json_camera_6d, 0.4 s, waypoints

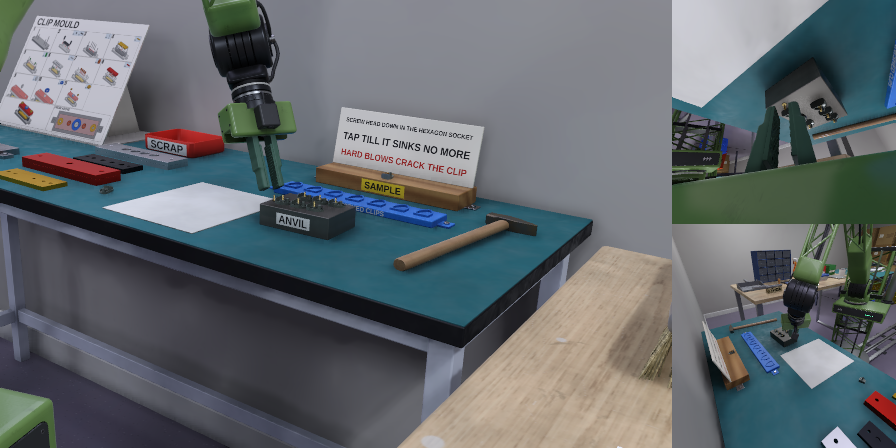R -100 -52 1120, 21 97 -11, 83 -13 54, 14. Camera 338, 5 -95 -30
{"arm": {"position": [-0.100, -0.052, 1.120], "rotation": [-0.510, 0.204, 0.836, 0.833, -0.126, 0.539], "gripper": 0.014}}

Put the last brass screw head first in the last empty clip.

{"arm": {"position": [-0.100, -0.048, 1.122], "rotation": [-0.545, -0.272, 0.793, 0.837, -0.128, 0.532], "gripper": 0.014}}
